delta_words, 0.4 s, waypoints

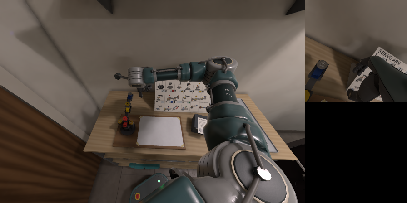R -62 461 458, -2 100 0, 25 1 97, 44, tips 15 18 124, 24 77 125, 7 77 125, -10 40 66, -21 39 60. Base. Head -29 50. Camera 686, 0 77 64, 100 0 0

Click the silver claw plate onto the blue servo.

R right 146 down 24 near 32 cw 16 close 1t500500500i500499500m500499501r500500500l500500501 B500500500 E500500
